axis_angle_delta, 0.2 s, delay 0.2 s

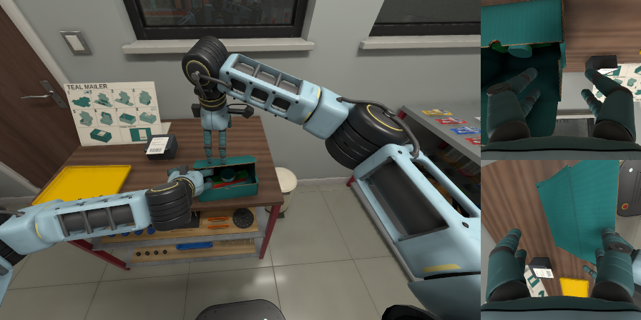R 525 12 975, 20 -4 -98, -96 19 -21, 112, tips 19 -66 131, 19 66 132, -19 65 131, -19 -66 131. L 476 100 887, 80 -1 -60, 4 100 3, 68, tips 19 42 131, 19 -42 131, -19 -42 131, -19 42 131. Base. Head -6 46. Camera 134 -7 1293, 69 -7 -72, -10 -100 0

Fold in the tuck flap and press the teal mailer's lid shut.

right position: 0.0 0.0 0.0; rotation: 0.06 -0.88 -0.47 0.2; thumb: 0.0 0.1 0.0; index: 0.0 0.2 -0.1; middle: 0.0 0.0 0.0; ring: 0.0 0.0 0.0
left position: 1.0 6.3 0.7; rotation: -0.28 0.90 -0.32 18.9; gripper: 6.9; thumb: 0.0 0.0 0.0; index: 0.0 0.0 0.0; middle: 0.0 0.0 0.0; ring: 0.0 0.0 -0.1
base: 0.0 0.0 0.0
head: 0.1 0.0
